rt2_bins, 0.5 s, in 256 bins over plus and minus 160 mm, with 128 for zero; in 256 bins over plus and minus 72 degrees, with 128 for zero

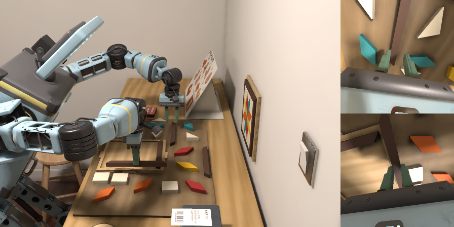R 480 -164 892, 1 -1 -100, -5 -100 1, 18. L 618 230 879, -1 0 -100, -100 5 1, 32. Base. Camera 594 -1408 1600, 1 92 -39, 100 -1 -1

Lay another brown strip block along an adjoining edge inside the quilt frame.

0 109 153 123 128 128 128 231 128 128 128 128 128 128 181 128 128 128
